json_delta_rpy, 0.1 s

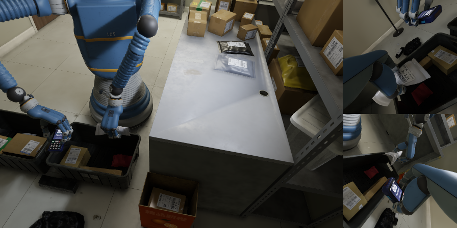R 628 -400 480, 40 -7 -91, 19 98 1, 66, tips 27 27 198, 37 119 200, 7 119 200, -22 113 194. L 593 -92 392, -3 10 -99, -87 48 7, 14, tips 27 -41 198, 37 -82 200, 7 -80 199, -22 -81 194. Camera 1471 -16 1497, -64 23 -73, 27 96 7

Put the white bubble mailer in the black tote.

{"right": {"position": {"x": -0.1, "y": -0.1, "z": 0.0}, "grip": 0.33}, "left": {"position": {"x": -1.0, "y": -3.0, "z": -22.7}, "rotation": {"roll": 0.2, "pitch": 0.4, "yaw": 1.3}, "grip": 0.07}}
